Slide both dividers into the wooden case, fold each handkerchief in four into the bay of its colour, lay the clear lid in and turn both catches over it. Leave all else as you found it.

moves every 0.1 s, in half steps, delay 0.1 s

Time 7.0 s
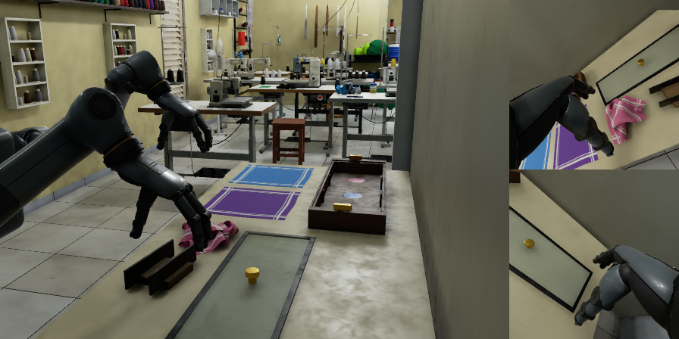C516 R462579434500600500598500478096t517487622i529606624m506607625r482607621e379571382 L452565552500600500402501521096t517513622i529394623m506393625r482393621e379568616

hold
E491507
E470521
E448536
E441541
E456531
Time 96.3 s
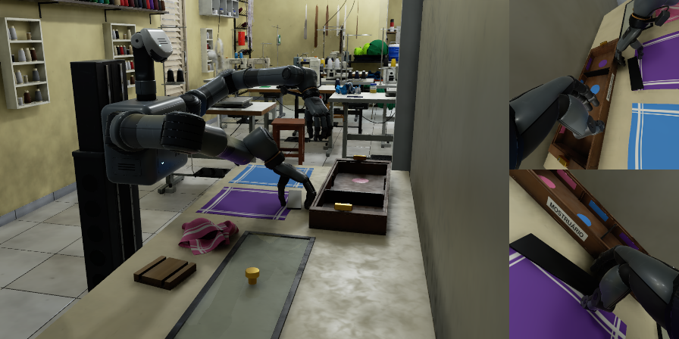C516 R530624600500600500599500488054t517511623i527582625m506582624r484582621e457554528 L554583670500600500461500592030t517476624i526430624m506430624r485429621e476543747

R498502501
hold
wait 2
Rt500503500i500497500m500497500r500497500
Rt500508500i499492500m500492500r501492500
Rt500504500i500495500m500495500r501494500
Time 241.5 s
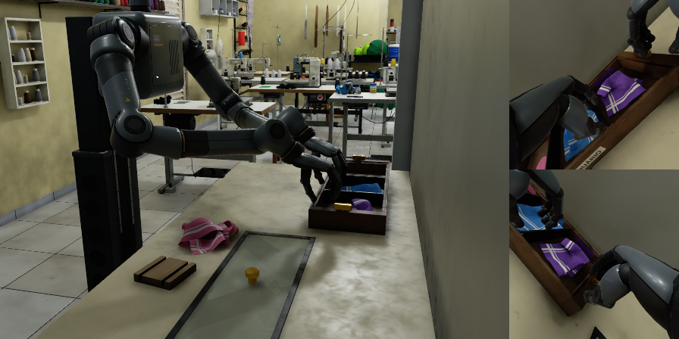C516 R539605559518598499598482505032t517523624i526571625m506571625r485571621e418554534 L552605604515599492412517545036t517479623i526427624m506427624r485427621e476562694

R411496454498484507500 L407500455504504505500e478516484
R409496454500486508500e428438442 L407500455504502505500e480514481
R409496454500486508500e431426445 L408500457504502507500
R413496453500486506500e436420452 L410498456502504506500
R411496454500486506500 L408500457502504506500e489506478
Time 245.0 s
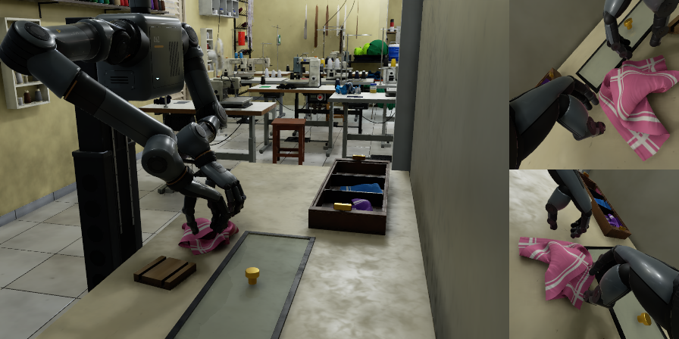C516 R466612525500600501590499544032t517523624i526571625m506571625r485571621e377507515 L477616566501600500414500551036t517479623i526427624m506427624r485427621e464566669

hold
hold
hold
R500520500 L500512494e510488491
R500540500 L500522485e520482482
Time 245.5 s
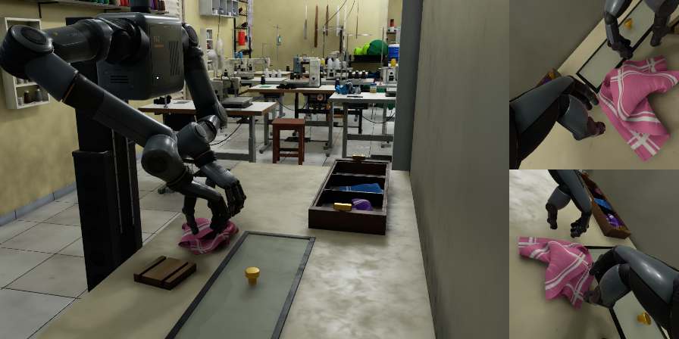C516 R466612525500600501590499544032t517523624i526571625m506571625r485571621e377509515 L477616566500600500414500551036t517479623i526427624m506427624r485427621e464566668

R501542502 L497520476e521480471
R500534500 L493512471e517480466
R500518500 L494504481e510486476
hold
L501498502
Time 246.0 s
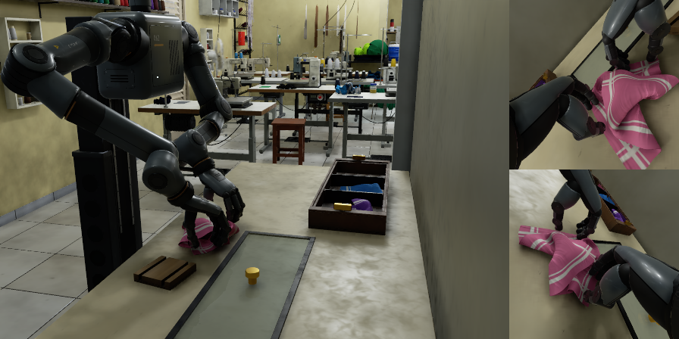C516 R466621525500600501590499544032t517523624i526571625m506571625r485571621e377516516 L476620560500600500414500551036t517479623i526427624m506427624r485427621e468562662

hold
hold
hold
R500502500498502501500 L500502500
R500504500 L500504500
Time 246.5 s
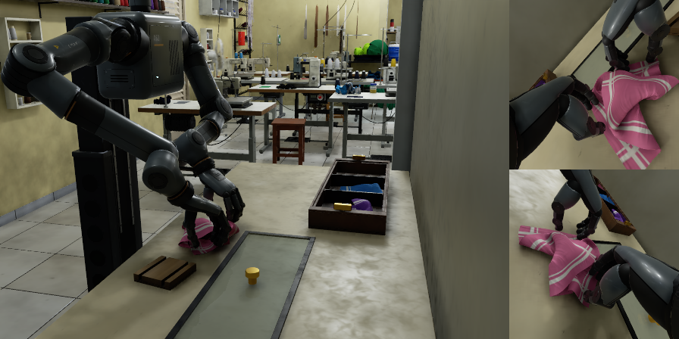C516 R466621525500600501590499544032t517523624i526571625m506571625r485571621e377516517 L476620561500600500414500551036t517479623i526427624m506427624r485427621e468562663

R500506500 L499506498501500502500
R500506500 L499506498
R500506500 L500506500500500500500
R500506500 L500506500
R498506501 L501506502
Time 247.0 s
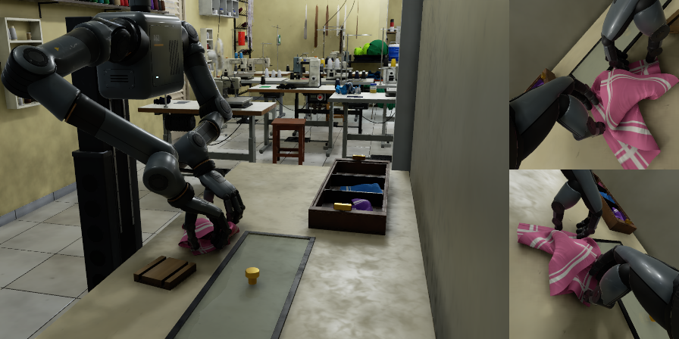C516 R466622525500600500590500543032t517523624i526571625m506571625r485571621e377518517 L476621560500600500414500551036t517479623i526427624m506427624r485427621e467562662

R498506501 L498506501
R500506500 L500506500
R500508500 L500506500
hold
L500504500
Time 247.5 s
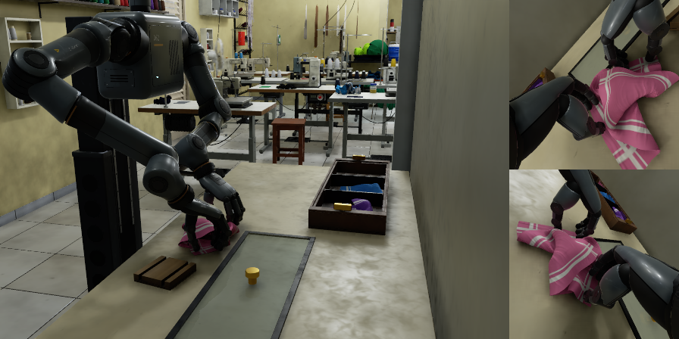C516 R467623525501600500590499543032t517522624i526570624m506571625r485571621e377519517 L476623560500600500414500551036t517479623i526427624m506427624r485427621e467562662

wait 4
R498506499i500502501 L500506500
hold
hold
Lt501501501
L502506499m500501500
Ri500503500
hold
Rt500503500i500499500m500498500r500498500 Lt501497500i500501500m500502500r500503500
Rt500505500i500496500m500495500r500496500 Lt501494500i500504500m500505500r500505500
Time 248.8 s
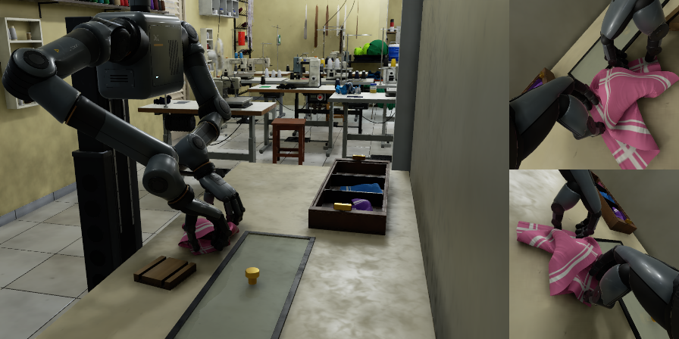C516 R466623525501600500590499543031t517523624i526570624m506571625r485571621e377519517 L476623560500600500414500551035t516479624i526427624m506428624r485428621e467562662

Rt500505500r500496500 L500506500501500502500r500505500
Rt500505500i500496500m500495500r500496500 Li500504500m500505500r500505500
R498508499500500500500t500504500i500496500m500495500r500496500 Lt500494499i500504500m500505500r500505500
Rt500504500i500496500m500495500r500496500 Lr500506500
Rt500504500i500495500m500495500r500496500 L502506501502500499500t500495500i500504500m500505500r500506500
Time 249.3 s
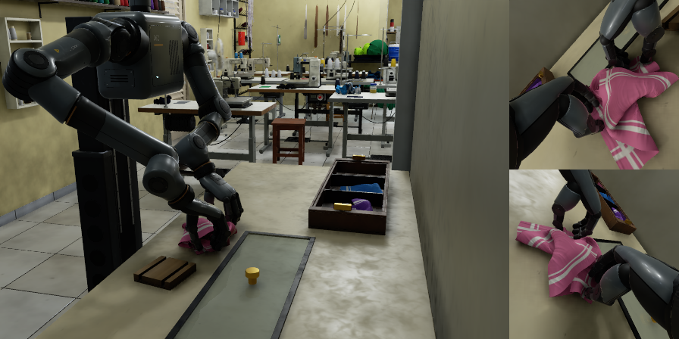C516 R467623526502600500590498543018t517530624i525566625m506563625r486564621e377519517 L476623560499600500414499551022t516473623i525433624m506436624r486436621e467562662

Rt500505500i500495500m500495500r500496500 Li500504500m500504500r501506500
Rt500505500i500495500m500495500r500496500 L502508499t500496500m500504500r501506500
R495506497t500505500i499494500m500495500r500496500 L500508500t500495500i500504500m500505500r501506500
R497508497t500505500i499494500m500495500r500496500 Lt501494499i500504500r501506500
Rt500505500i499494500m500495500r500496500 Lt501494500i500504500m500505500r501506500
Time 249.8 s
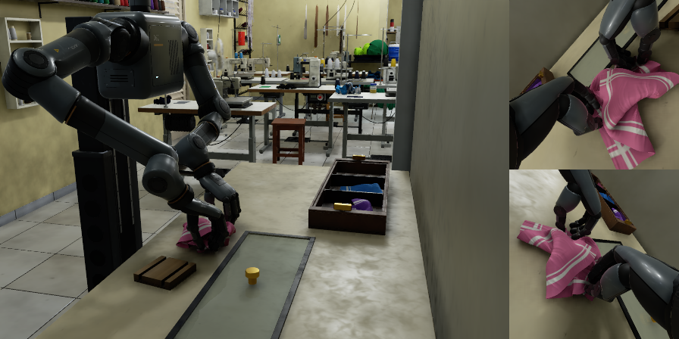C516 R467623526502600500590498543005t517536624i525560625m506555625r486558621e377519517 L476623560499600501414498552011t516468624i525438624m506442624r487445621e467562662

R497508497t500505500i499493500m500494500r500496500 L502506501t501495500i500504500m500505500r501506499
Rt500506500i499493500m500494500r500496500 Lt500495500i500504500m500505500r500505499
R495508497501500502500t500506499i500498499r500496500 L502508499t500494500i500504500m500505500
Rt500507499i500496498m500497498r500495500 Lt500494500i500504500m500505500
R497508497t501511496i499491497m500495497r501494500 Lt501498499i500505500m500506499
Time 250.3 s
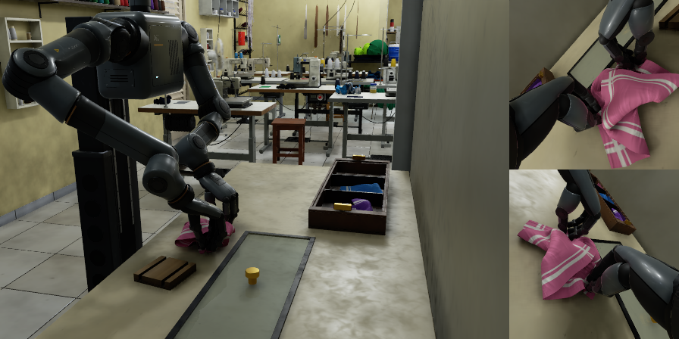C516 R467623526502600501590498543000t516540625i524555625m506551626r487551621e377519517 L476623560499600501414498552001t516464625i524444625m506448626r487452620e467562661

Rt502518493i499487496m500493496 L502508501i500505500m500501499
R498508499500500500500t503522491i499485495m500491496 Li500505500
R498506499t502518492 Li499506499
Lt500494499i500502499m500502499
Lt501488497i500505498m500504499
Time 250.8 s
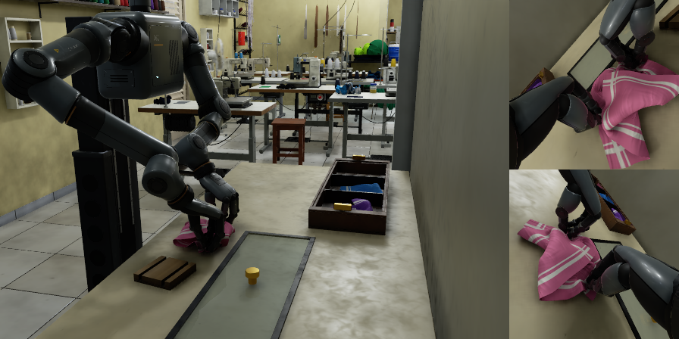C516 R467623526502600501590498543000t516544623i524552625m506550626r487548621e377519517 L476623560499600501414499552000t517464624i524449625m506449624r487452620e467562662

R498508499 Lt502481494i499508496m500505498
Lt502480492i499510495m500506497
Rt503518493
Lt502481493
hold
Li499511496
hold
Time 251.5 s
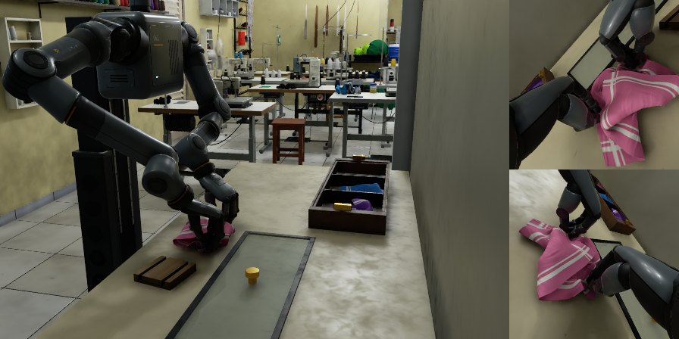C516 R467623526502600501590498543000t516544623i524552625m506550626r487548621e377519517 L476623560499600501414499552000t516462623i524448625m506450624r487452620e467562662

R502500499500500500500
R499496498t502510496i500495498m500499498r500505501
R499490498501500502500t501492500i501509500m500511500r499511501
Rt501480501i502518500m500519500r498519500
R500496500t501478501m500520500
Ri501513499m500513499r499508499
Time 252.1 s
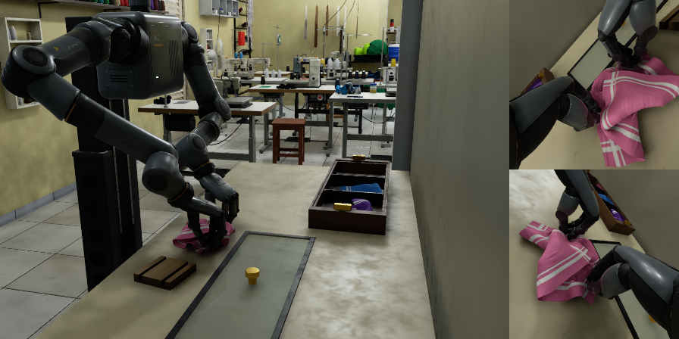C516 R467622526501600501590498543014t517533624i525564625m506563625r486562621e377517517 L476623560499600501414499552000t516462623i524448625m506450624r487452620e467562662

Rr499508500
Ri500502500
hold
Rt500499500
hold
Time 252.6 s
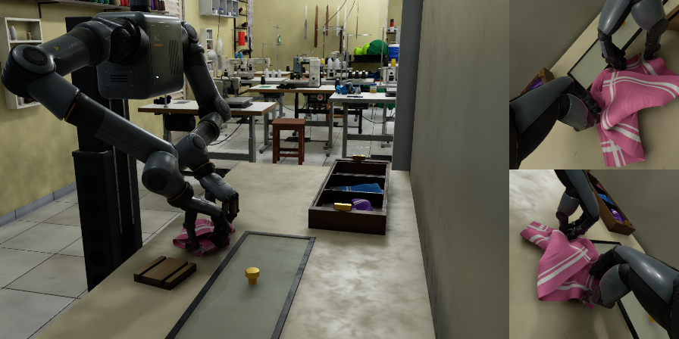C516 R466621526501600501590498543033t517522624i526572625m506572624r485572621e377517517 L476623560499600501414499552000t516462623i524448625m506450624r487452620e467562662

hold
R502502499
R504508501499498498500
R504510501
R504508499
R502508499
R500508500
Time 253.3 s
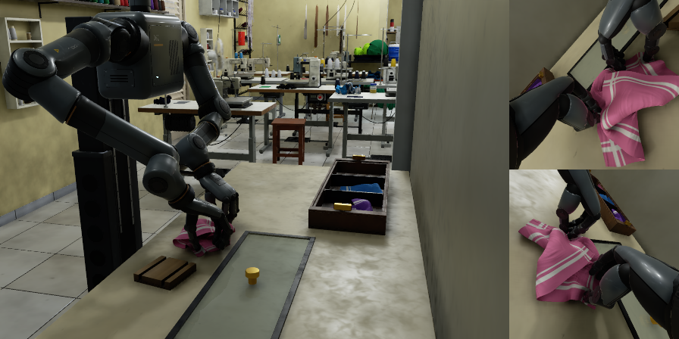C516 R467623526502600501590498544033t517522624i526572625m506572624r485572621e378519517 L476623560499600501414499552000t516462623i524448625m506450624r487452620e467562662

R499508498i500501500
hold
hold
R499506498
hold
Ri500501500
Ri500502500
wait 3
R500506500
hold
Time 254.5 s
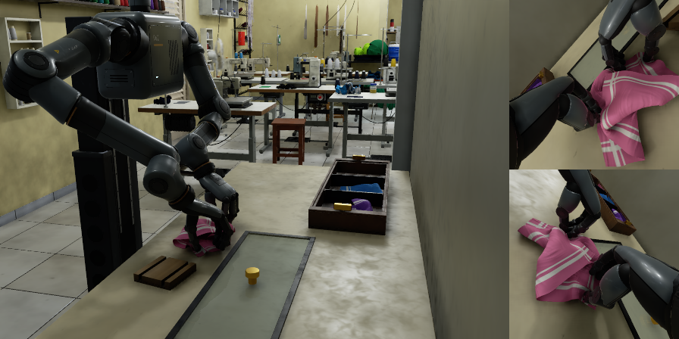C516 R467623526502600501590498544034t517521624i526572624m506572624r485572621e378520517 L476623560499600501414499552000t516462623i524448625m506450624r487452620e467562662

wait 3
Rt500505500i500496500m500496500r500495500
hold
Rt500505500m500496500r500495500
R499506498501500502500t500505500i500496500m500496500r500495500
Rt500505500i500496500m500496500r500495500
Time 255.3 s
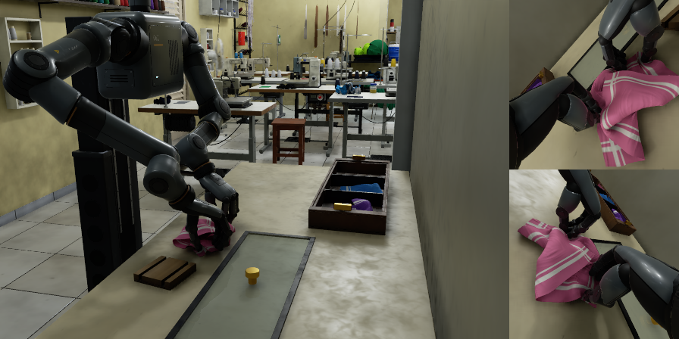C516 R467623526502600501590498544026t516525624i526569624m506568624r486567621e378520517 L476623560499600501414499552000t516462623i524448625m506450624r487452620e467562662

Ri500496500m500496500r500495500
Rt500505500i500496500m500496500r500495500
Rt500505500i500495500m500496500r500495500
Rt500505500m500496500r500495500
R498508499t500505500i500495500m500496500r500494500
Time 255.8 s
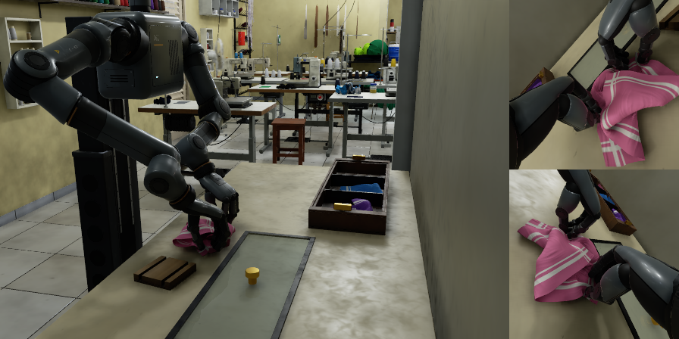C516 R468623526502600501590498544014t516532624i525564625m506561624r486559621e378520517 L476623560499600501414499552000t516462623i524448625m506450624r487452620e467562662

Rt500505500i500495500m500495500r500494500
Rt500505500i500495500m500495500r501494500
Rt500505500i499494500m500495500r501494500
R497506497t500506500i500499500m500495500r500495500
R497508497t501506499m500495500
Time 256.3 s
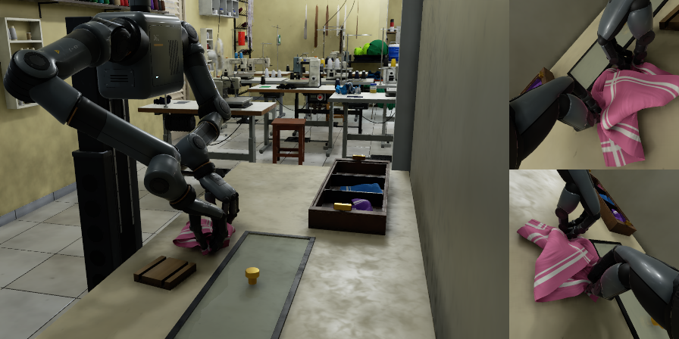C516 R468623526502600501590498544002t516539624i525559626m506555625r487550621e378520517 L476623560499600501414499552000t516462623i524448625m506450624r487452620e467562662

R498508499500500500500t501507499m500494499
Rt501504499i500498499m500498499r500501499
Rt501510497i499494498m500497498
Rt502517494i499490497m500494497r500501500
R498506499t503522491i499488496m500492496
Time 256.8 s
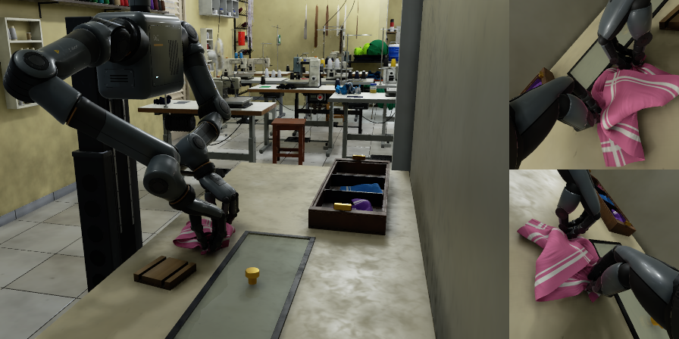C516 R468623526503600501590497544000t516541624i524557624m506554625r487549620e378520517 L476623560499600501414499552000t516462623i524448625m506450624r487452620e467562662

hold
hold
R503502497 L512490507e521492506
R509498495501502502500 L524470512501502502500e543484512
R517492493 L538446514500504500500e547482519
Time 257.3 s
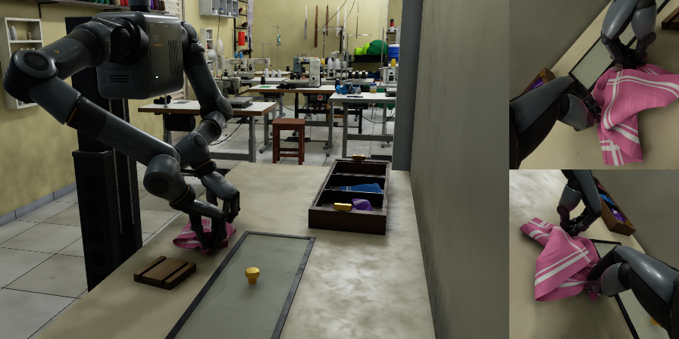C516 R468623525502600501590498544000t516542624i524556624m506554625r487549621e378520517 L479620561499600501415498552000t516461623i524448625m506450624r487452620e471560663

R521488492499502502500 L545430518500506500500e543482525
R519484492 L546424520500506500500e539482526
R517484495501502502500 L543424518500506500500e537484525
R519486494501504502500 L543426518500506500500e535482521
R517488493 L541434517502504499500
